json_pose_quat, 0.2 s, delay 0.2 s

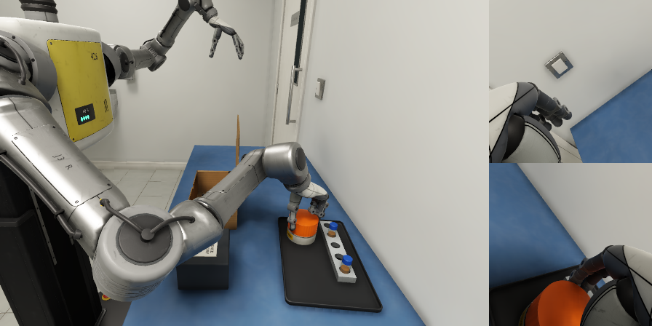R 691 -89 60, 0 -1 -100, 87 50 -1, 72, tips 11 7 134, 26 95 135, 7 95 135, -11 47 60. L 448 505 464, 0 0 -100, -100 0 0, 104, tips 9 10 133, 25 -112 135, 6 -113 135, -11 -113 131. Base. Camera 493 -668 480, 4 92 -40, 100 -3 4
{"right": {"position": [0.691, -0.089, 0.060], "rotation": [0.000, 0.501, 0.865, -0.003], "gripper": 0.072, "thumb": [0.011, 0.007, 0.134], "index": [0.026, 0.095, 0.135], "middle": [0.007, 0.095, 0.135], "ring": [-0.011, 0.047, 0.060]}, "left": {"position": [0.448, 0.505, 0.464], "rotation": [0.001, 0.707, -0.707, 0.000], "gripper": 0.104, "thumb": [0.009, 0.010, 0.133], "index": [0.025, -0.112, 0.135], "middle": [0.006, -0.113, 0.135], "ring": [-0.011, -0.113, 0.131]}, "base": [0.000, 0.000, 0.000]}

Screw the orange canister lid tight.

{"right": {"position": [0.691, -0.089, 0.061], "rotation": [0.000, 0.491, 0.871, -0.005], "gripper": 0.074, "thumb": [0.011, 0.006, 0.134], "index": [0.026, 0.096, 0.135], "middle": [0.007, 0.096, 0.135]}, "left": {"position": [0.448, 0.506, 0.463]}}
